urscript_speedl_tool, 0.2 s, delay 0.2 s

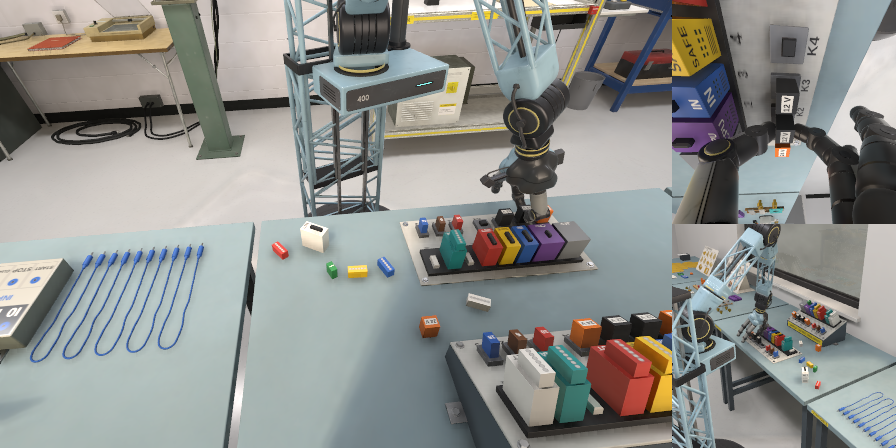R 436 529 610, 31 95 9, -10 -6 99, 17, tips 0 -21 175, 30 95 176, 0 19 177, -30 97 176. Camera 585, -2 68 73, 100 3 0

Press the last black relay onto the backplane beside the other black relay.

speedl(in_tool([0.006, -0.002, 0.010, 0.00, 0.00, 0.00]), a=5)
rq_move(252)
set_thumb([0.000, 0.000, 0.000])
set_index([0.000, 0.000, 0.000])
set_middle([0.000, 0.000, 0.000])
set_ring([0.000, 0.000, 0.000])
